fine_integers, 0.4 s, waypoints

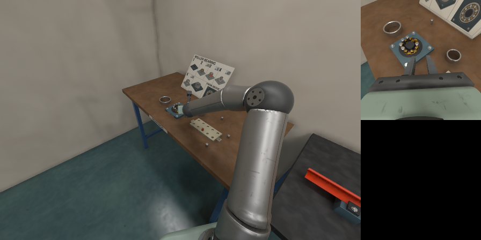R 711 -24 78, 81 -8 -59, -10 -100 0, 28. Base. Head -10 40. Camera 16 135 591, 75 -13 -64, -18 -98 0
71100,-2399,7827,27570,-1334,14061,2762,0,0,0,-1764,6995

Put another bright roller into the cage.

57999,-12362,7406,26758,-3955,13286,2762,2,1,4,-1769,6996
